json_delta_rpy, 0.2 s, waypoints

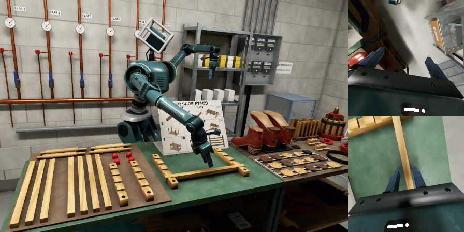R 579 -519 74, 32 29 -90, 67 -74 0, 34. L 390 334 363, 0 0 -100, 0 100 0, 110. Base. Camera 738 -1516 578, -31 91 -28, 94 34 7

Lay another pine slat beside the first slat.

{"right": {"position": {"x": 0.1, "y": 0.2, "z": -0.1}}, "left": {"position": {"x": -0.1, "y": 0.0, "z": 0.0}}, "base": {"forward": -1.2, "left": -1.2, "turn_left": 0.0}}
